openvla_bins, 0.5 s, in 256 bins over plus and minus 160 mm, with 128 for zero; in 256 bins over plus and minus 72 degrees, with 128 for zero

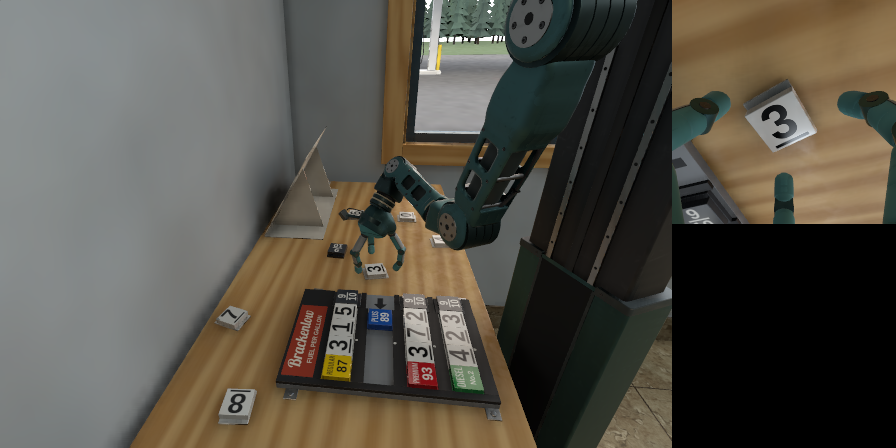R 105 98 956, 2 89 46, 81 -28 51, 96, tips 0 -56 152, 49 28 152, -48 28 153. Base. Camera 573, -1 -89 -47

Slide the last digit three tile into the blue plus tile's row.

129 139 134 128 128 128 88 128 143 128 115 121 128 141 121 128 128 128 128
